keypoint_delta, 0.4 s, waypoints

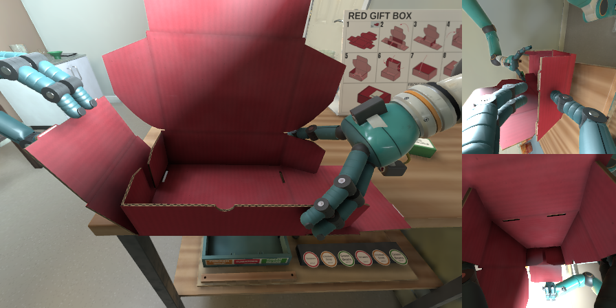R 96 194 212, -77 63 5, -7 -1 -100, 126, tips 0 -95 131, 12 94 134, -12 92 135. L -189 103 200, 89 45 3, -45 89 0, 36, tips 0 27 146, 12 -26 147, -12 -26 147. Base. Head -4 37. Camera 255, 0 60 80, 100 0 0

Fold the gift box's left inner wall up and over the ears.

R499503500499500498499499498t500503502i500497502m500500500 L466534499486514501491527501t500499500i500500500m500500500 B500500500
